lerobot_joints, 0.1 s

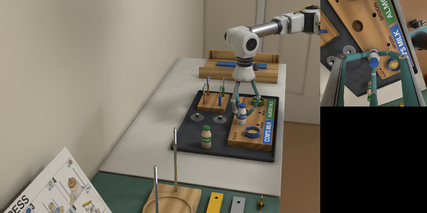R joints 91 58 -92 106 -92 86 103, 483 -227 79, -1 1 -100, -58 82 1, 29, tips 0 -20 199, 19 11 199, -18 11 199. Torso joints 322. Base. Camera 229 1260 836, 34 -83 -44, -93 -36 -3
{"j1.pos": 90.7, "j2.pos": 57.8, "j3.pos": -92.3, "j4.pos": 105.6, "j5.pos": -92.4, "j6.pos": 86.1, "j7.pos": 102.7, "grip.pos": 17, "thumb_x.pos": 0.0, "thumb_y.pos": -20.2, "thumb_z.pos": 198.6, "index_x.pos": 18.5, "index_y.pos": 10.6, "index_z.pos": 199.0, "middle_x.pos": -17.7, "middle_y.pos": 11.2, "middle_z.pos": 198.7, "t1.pos": 322.0, "forward.pos": 0.0, "left.pos": 0.0, "turn_left.pos": 0.0}

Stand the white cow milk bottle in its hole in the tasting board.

{"j1.pos": 90.1, "j2.pos": 57.8, "j3.pos": -92.5, "j4.pos": 105.6, "j5.pos": -93.0, "j6.pos": 85.5, "j7.pos": 102.7, "grip.pos": 8, "thumb_x.pos": 0.0, "thumb_y.pos": -6.3, "thumb_z.pos": 194.6, "index_x.pos": -1.7, "index_y.pos": -1.3, "index_z.pos": 191.5, "middle_x.pos": 3.0, "middle_y.pos": 0.9, "middle_z.pos": 190.8, "t1.pos": 322.0, "forward.pos": 0.0, "left.pos": -0.1, "turn_left.pos": 0.0}
